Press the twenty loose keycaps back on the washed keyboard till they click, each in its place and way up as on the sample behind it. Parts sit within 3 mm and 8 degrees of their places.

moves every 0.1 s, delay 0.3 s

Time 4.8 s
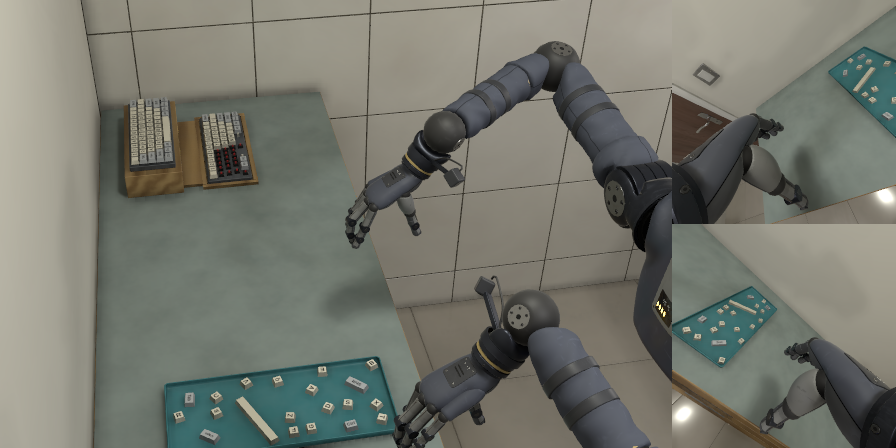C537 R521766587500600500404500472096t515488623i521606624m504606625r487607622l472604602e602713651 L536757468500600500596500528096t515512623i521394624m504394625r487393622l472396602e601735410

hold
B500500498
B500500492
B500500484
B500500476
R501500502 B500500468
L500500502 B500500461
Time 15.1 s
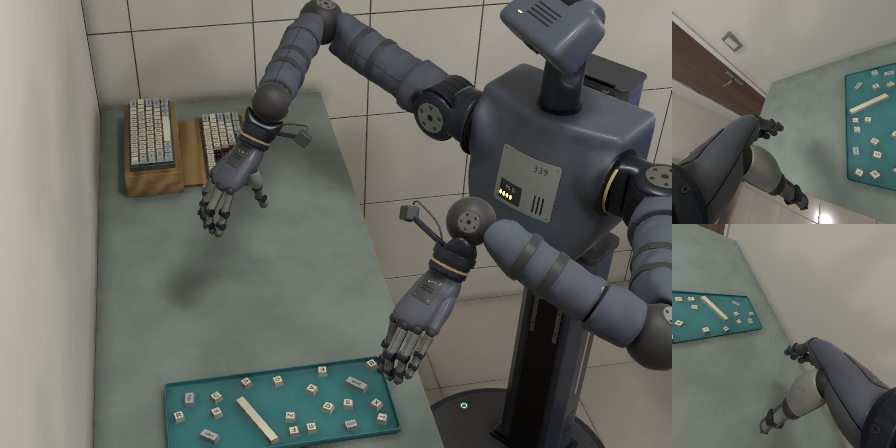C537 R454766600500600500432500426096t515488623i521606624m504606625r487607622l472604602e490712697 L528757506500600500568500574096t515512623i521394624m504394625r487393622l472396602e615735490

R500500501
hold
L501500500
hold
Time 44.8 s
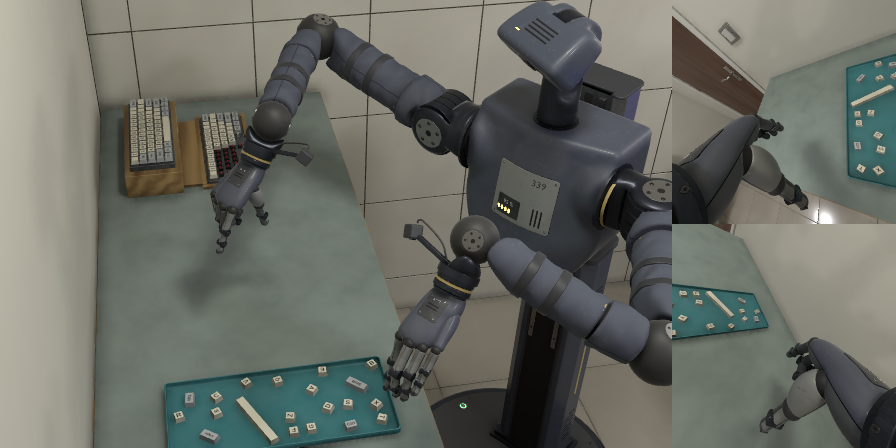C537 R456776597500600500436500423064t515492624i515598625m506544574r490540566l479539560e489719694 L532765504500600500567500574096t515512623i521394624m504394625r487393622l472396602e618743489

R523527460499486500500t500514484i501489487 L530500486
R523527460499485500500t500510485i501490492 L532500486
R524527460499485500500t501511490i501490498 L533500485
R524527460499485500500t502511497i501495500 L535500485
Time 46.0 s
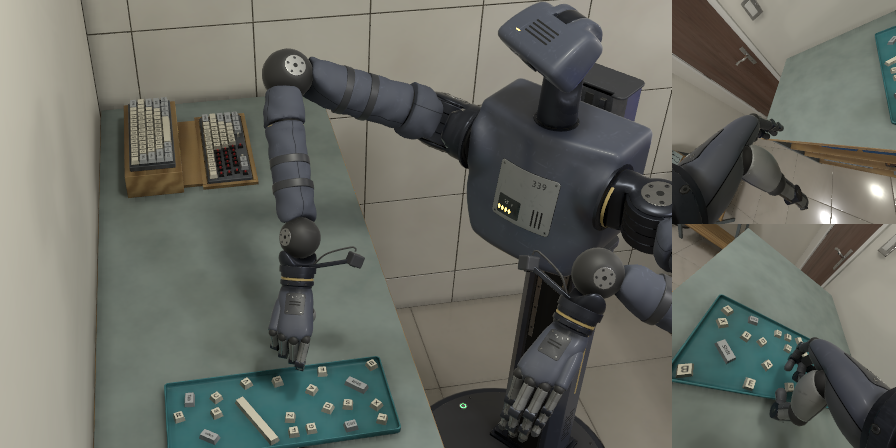C537 R486810546500600500495500400016t517525606i517567608m506543574r490540566l479539560e476711632 L575765485500600500567500574096t515512623i521394624m504394625r487393622l472396602e668744494

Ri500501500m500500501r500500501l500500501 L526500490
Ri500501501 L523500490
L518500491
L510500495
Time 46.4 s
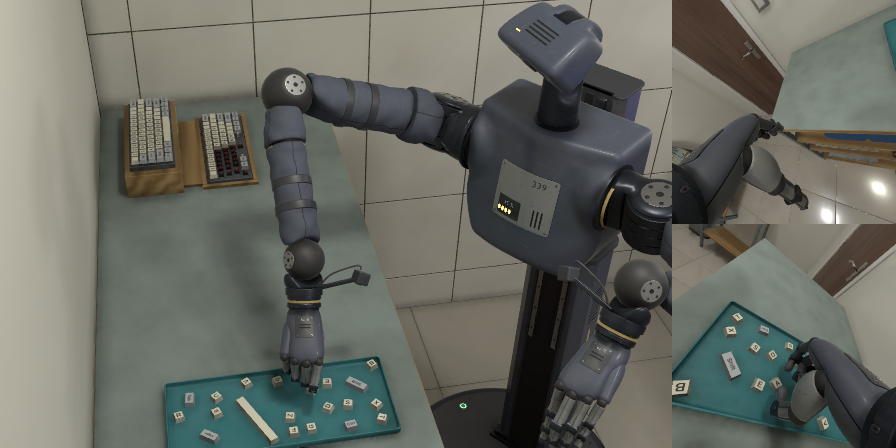C537 R489813542500600500501500400013t517526606i517566607m507543574r490540566l478539560e476715627 L589765479500600500568500574096t515512623i521394624m504394625r487393622l472396602e681743502

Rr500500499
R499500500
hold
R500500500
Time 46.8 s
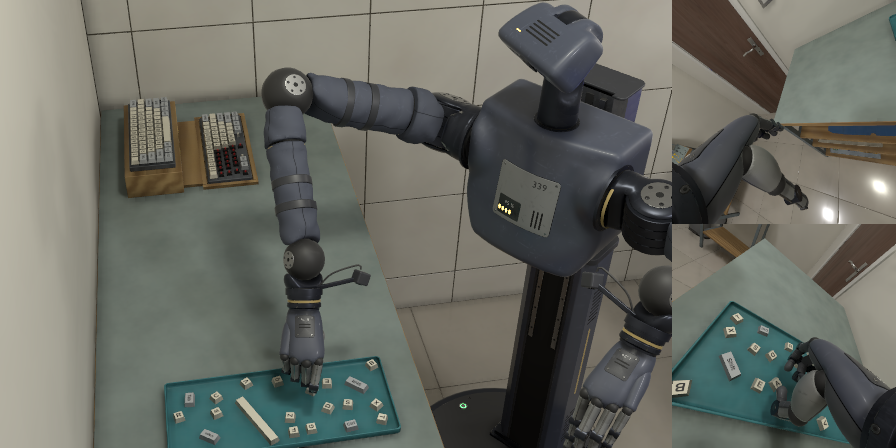C537 R489813542500600500501500400014t517526606i517567608m506543575r490540567l478539560e476715628 L593765477500600500568500574096t515512623i521394624m504394625r487393622l472396602e686742505

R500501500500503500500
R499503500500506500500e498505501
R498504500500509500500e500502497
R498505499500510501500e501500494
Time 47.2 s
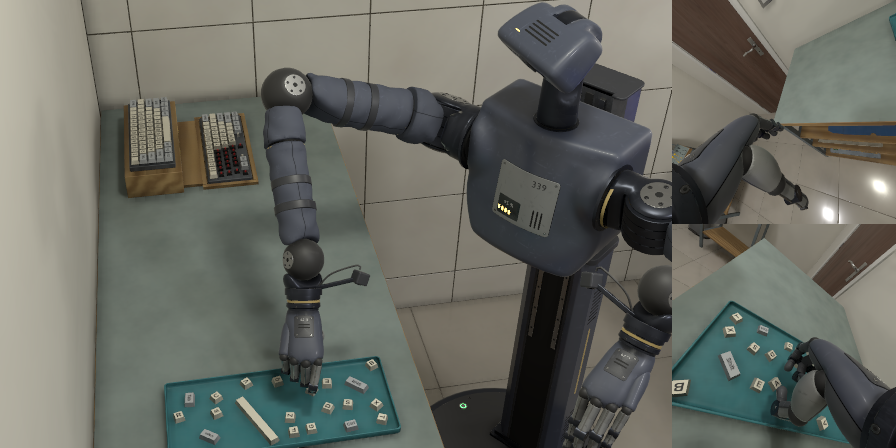C537 R489813542500600500499500400014t517526606i517567608m506543575r490540566l478539560e476716628 L593765477500600500567500574096t515512623i521394624m504394625r487393622l472396602e686742505

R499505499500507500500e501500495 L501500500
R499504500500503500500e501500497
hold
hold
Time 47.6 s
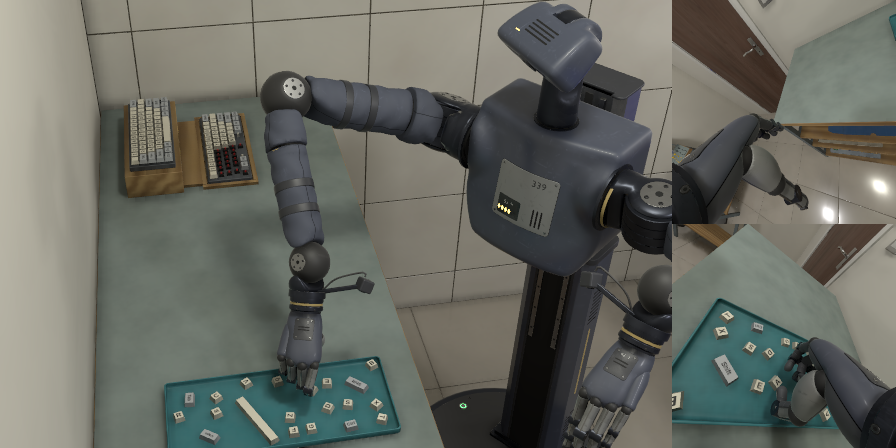C537 R488815542500600500487500401014t517526606i517567608m506543575r490540566l478539560e476717626 L593765477500600500567500574096t515512623i521394624m504394625r487393622l472396602e686741505

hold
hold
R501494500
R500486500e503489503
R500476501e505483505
